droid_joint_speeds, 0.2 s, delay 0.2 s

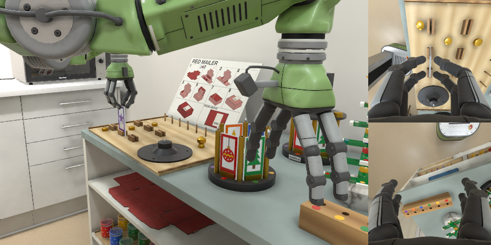R joints 18 -17 84 39 129 135 21, 483 -331 176, 0 0 -100, 0 100 0, 126, tips 18 -74 147, 18 74 147, -18 74 147, -18 -74 147. L joints 43 -18 65 60 52 -137 -156, 371 470 123, 0 0 -100, 96 27 -1, 15, tips 18 15 146, 18 -15 147, -18 -15 146, -18 16 146. Torso joints 822. Base. Camera 198 -679 353, 33 91 -25, 94 -34 1

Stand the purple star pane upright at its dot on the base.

[0.00, 0.00, 0.00, 0.00, 0.00, 0.00, 0.00, 0.00, 0.000, 0.000, 0.000, 0.000, 0.000, 0.000, 0.000, 0.000, 0.000, 0.000, 0.000, 0.000, 0.00, 0.00, -0.01, 0.00, -0.01, 0.01, -0.01, 0.89, 0.000, 0.000, 0.000, 0.000, 0.007, -0.001, 0.000, 0.005, 0.000, 0.000, 0.000, 0.000, 0.000, 0.000, 0.000, 0.00]
